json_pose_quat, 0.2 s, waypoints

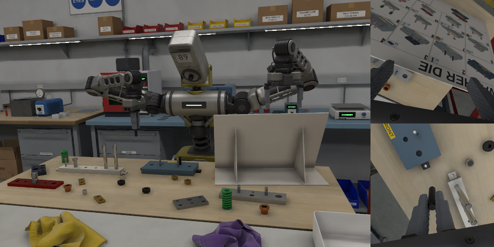R 312 -215 201, 0 -1 -100, 99 -17 0, 11. L 335 395 294, 0 1 -100, -33 95 0, 110. Base. Camera 1572 344 467, -95 -25 -19, -25 97 -4
{"right": {"position": [0.312, -0.215, 0.201], "rotation": [0.004, 0.764, 0.645, -0.002], "gripper": 0.011}, "left": {"position": [0.335, 0.395, 0.294], "rotation": [0.001, -0.166, 0.986, 0.002], "gripper": 0.110}, "base": [0.000, 0.000, 0.000]}

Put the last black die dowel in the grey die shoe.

{"right": {"position": [0.293, -0.158, 0.182], "rotation": [0.000, 0.764, 0.645, 0.001], "gripper": 0.000}, "left": {"position": [0.335, 0.396, 0.294]}}
